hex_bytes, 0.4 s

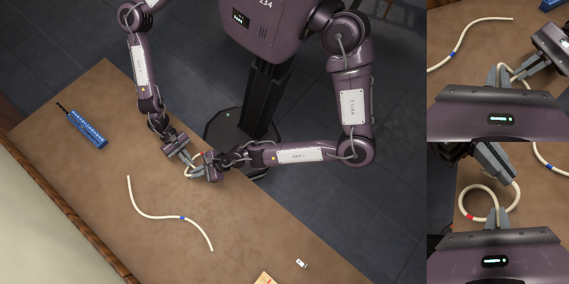R -91 1068 341, 53 64 -56, -73 0 -68, 8. L -68 1028 280, -76 64 -13, -17 0 99, 8. Base. Camera 1943, 1 93 37, 100 -1 0

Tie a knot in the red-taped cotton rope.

8007F9800773800873FF17B68DC819ABF8995DAFF6800800800
